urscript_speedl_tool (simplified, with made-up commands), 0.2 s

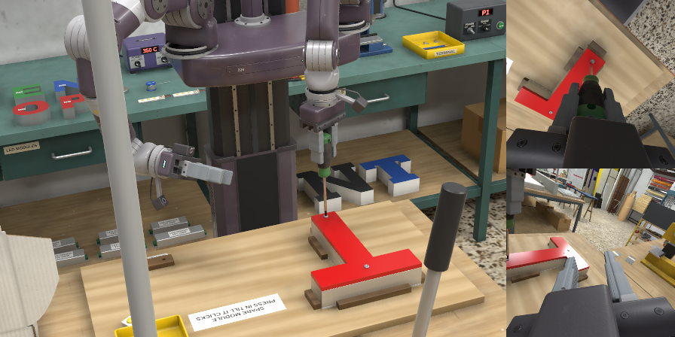R -104 745 1408, 91 7 -41, -33 -50 -80, 38. L 112 759 1519, 1 100 0, 70 -1 71, 32. Base. Camera 1854, -2 46 89, 100 5 0

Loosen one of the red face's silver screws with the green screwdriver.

right: speedl(in_tool([0.000, 0.000, 0.000, 0.00, 0.00, 0.00]), a=5)
right: rq_move(152)
left: speedl(in_tool([-0.002, -0.003, -0.012, 0.00, 0.00, 0.00]), a=5)
left: rq_move(195)
set_base([0.000, 0.000, 0.00])
